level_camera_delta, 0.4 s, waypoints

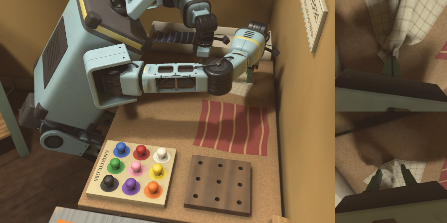R 329 897 1199, -1 100 1, -17 1 -98, 52. L 141 886 1233, 1 100 -1, -19 -1 -98, 2. Base. Camera 1730, -1 67 74, 100 1 0

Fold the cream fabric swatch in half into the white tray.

R500516500500500500497 L500500500500500500498 B500500500
